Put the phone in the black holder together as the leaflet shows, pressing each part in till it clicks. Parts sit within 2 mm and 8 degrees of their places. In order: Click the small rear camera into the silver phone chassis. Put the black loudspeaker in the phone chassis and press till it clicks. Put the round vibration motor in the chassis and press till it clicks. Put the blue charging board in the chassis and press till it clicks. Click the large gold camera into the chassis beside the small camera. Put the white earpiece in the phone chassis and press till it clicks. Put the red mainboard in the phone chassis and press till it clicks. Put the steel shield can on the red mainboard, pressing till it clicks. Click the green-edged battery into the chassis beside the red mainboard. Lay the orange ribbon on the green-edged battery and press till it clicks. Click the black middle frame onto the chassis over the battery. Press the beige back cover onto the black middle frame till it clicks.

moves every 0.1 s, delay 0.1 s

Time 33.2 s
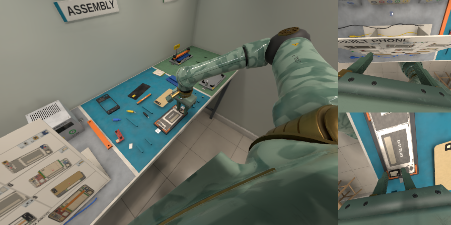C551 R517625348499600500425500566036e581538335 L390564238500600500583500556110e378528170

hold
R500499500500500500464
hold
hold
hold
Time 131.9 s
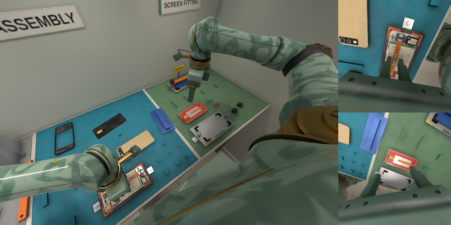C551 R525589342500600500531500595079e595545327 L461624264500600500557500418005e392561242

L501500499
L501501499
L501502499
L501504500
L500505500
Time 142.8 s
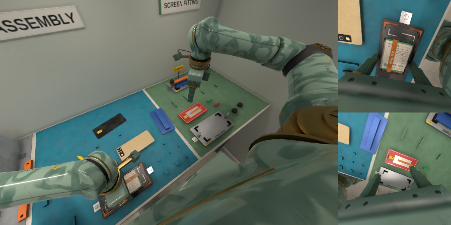C551 R525589342500600500531500595079e595545327 L461627261500600500556500417085e392563240

L501477507
L502474520500499500500
L503477534500498500500
L504483543500498500500
L503492547500498500503
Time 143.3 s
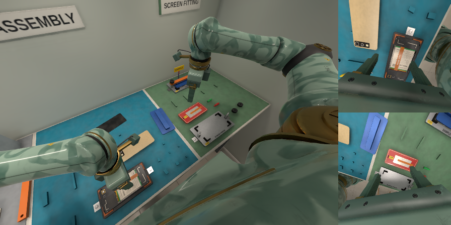C551 R525589342500600500531500595079e595545327 L461616272500600500558500419085e394555245

L503500548500498500500
L503506547500497500500e519511515
L503515542e520518512
L503522536501498500500e518519509
L502523523
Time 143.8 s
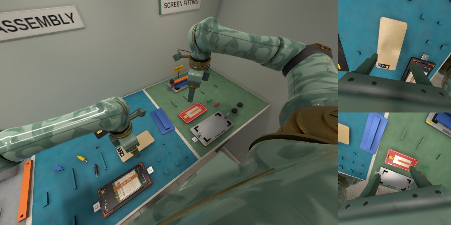C551 R525589342500600500531500595079e595545327 L463619296500600498561499421088e404557254

L500521511
L500513503
hold
hold
L500500500
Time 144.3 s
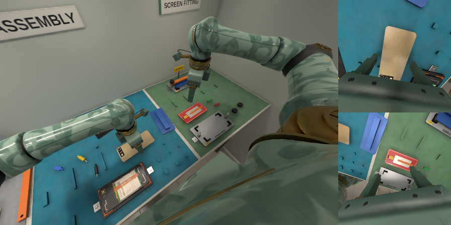C551 R525589342500600500531500595079e595545327 L463626301500600499562500421088e408563255

hold
L499501499
L498503499
L499504499
L500505499
L500505499
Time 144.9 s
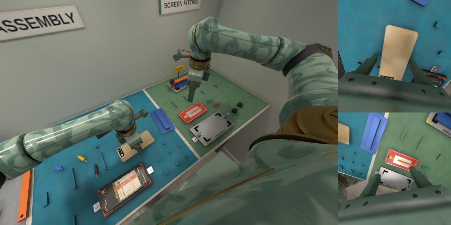C551 R525589342500600500531500595079e595545327 L462628301500600500562500421088e408564255

L500505500
L500505500
L501506500
L500505499
L500500500
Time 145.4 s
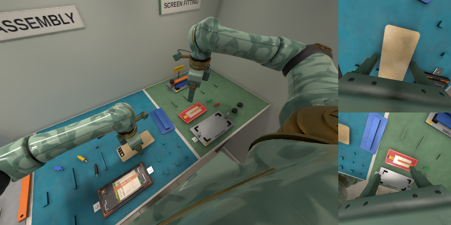C551 R525589342500600500531500595079e595545327 L462630301500600499562500421088e408566255

hold
hold
L500500499
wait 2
L500496499
L500493499
hold
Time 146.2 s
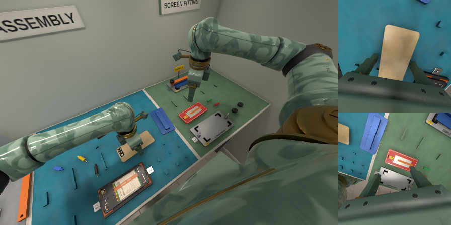C551 R525589342500600500531500595079e595545327 L462629301500600500562500421088e408565255

L500498500500499500468
hold
hold
hold
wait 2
L500488497
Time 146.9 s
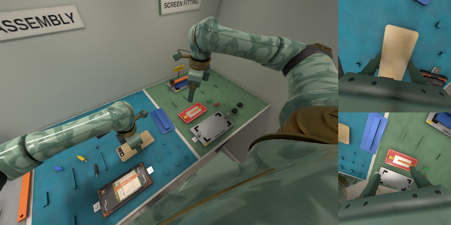C551 R525589342500600500531500595079e595545327 L462628301500600500563500422071e408565255

L500477493
L499472481500501500500
L498473468500502500500
L498479459500503500500
L497487454499503500500
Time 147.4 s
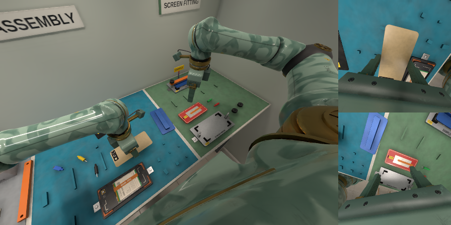C551 R525589342500600500531500595079e595545327 L462616291500600501561501421071e402557253

L497495451499503500500
L497502451e484502483
L498510454499502500500
L498516459499502500500
L499518472499502500500
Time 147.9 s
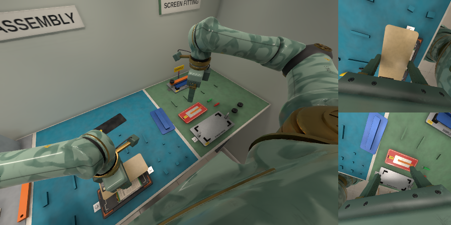C551 R525589342500600500531500595079e595545327 L461617267500600501557501418071e393555244

L499517485
L500511494
hold
L500500499
hold
hold
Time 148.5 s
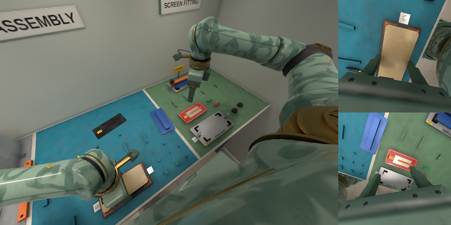C551 R525589342500600500531500595079e595545327 L460623261500600500556500417071e391560240

hold
L501502500
L500505500
L500505500
L500504500
hold
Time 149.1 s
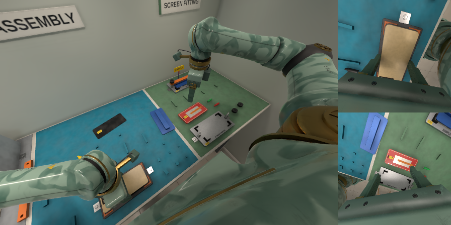C551 R525589342500600500531500595079e595545327 L460625261500600500556500417071e392562240

L500500500500500500513
hold
L500500499
hold
hold
L500496500
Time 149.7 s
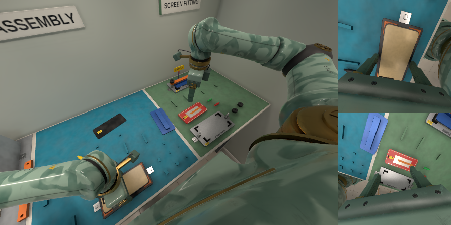C551 R525589342500600500531500595079e595545327 L460625261500600500556500417084e392562240

L500494500
L500495500
hold
hold
hold
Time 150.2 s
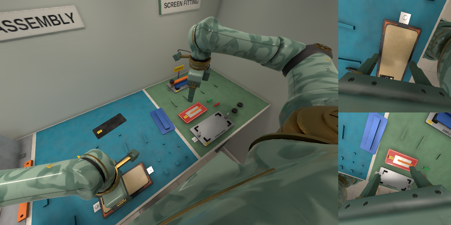C551 R525589342500600500531500595079e595545327 L460624261500600500556500417084e391561240

L501500499500500500460
L501500499500500500460
L500500500500500500460
L500500500500500500460
L500499499500500500460
L500499499500500500487
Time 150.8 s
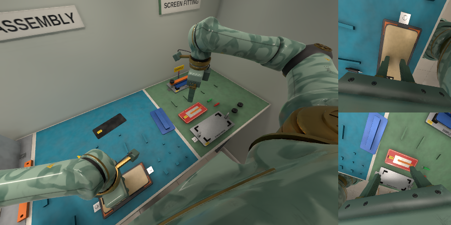C551 R525589342500600500531500595079e595545327 L460624261500600500556500417013e392561240

hold
L500500500
L500501500
L500502500
L501504499
L501505499
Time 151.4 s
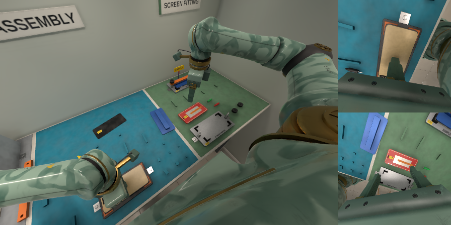C551 R525589342500600500531500595079e595545327 L460624261500600500556500417000e392561240

L500505499
L500508500
L500509500
L500508499
hold
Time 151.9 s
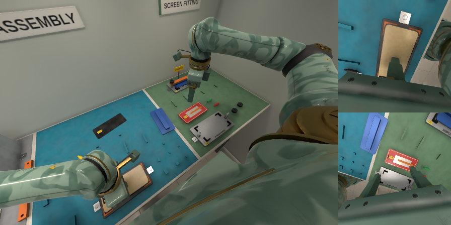C551 R525589342500600500531500595079e595545328 L460625261500600500556500417000e392562240

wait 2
L500497499e499502498
L500485499500500499540
L500471500500500499540
L499463502500500500540
L497461505500500500540
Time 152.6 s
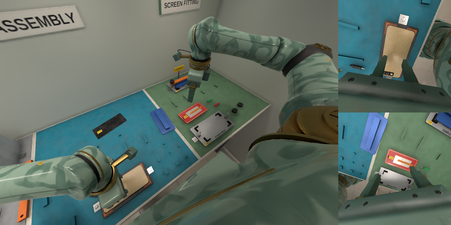C551 R525589342500600500531500595079e595545327 L460617261500600500556500417052e391558241

L495462508500500500540
L492464511500500500530
L491466513e497475497
L491474513
L492482511
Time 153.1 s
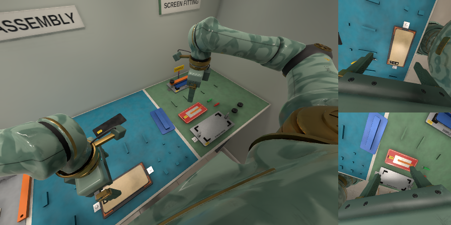C551 R525589342500600500531500595079e595545327 L457597266501600500556500417110e389540241

L495491507
L499497502
hold
hold
hold
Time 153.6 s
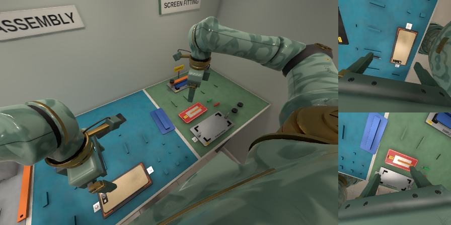C551 R525589342500600500531500595079e595545327 L455594269501600500556500417110e388537240

hold
hold
hold
hold
hold
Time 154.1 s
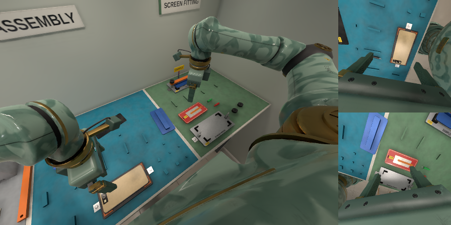C551 R525589342500600500531500595079e595545327 L455594269500600500556500417110e388537240

done
